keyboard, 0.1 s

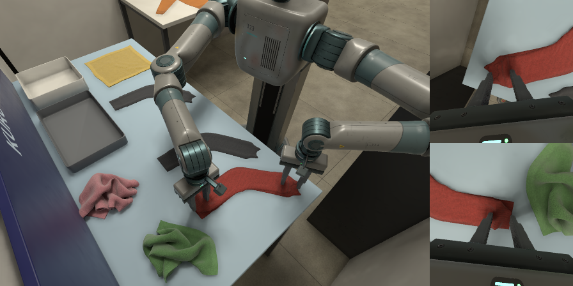R -48 738 335, 0 100 0, -76 0 -65, 44. L 268 739 408, 0 100 0, -96 0 29, 44. Base. Camera 765, 0 79 62, 100 0 0

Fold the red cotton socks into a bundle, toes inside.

R> a2 r5 s1 L> d1 r5 s1
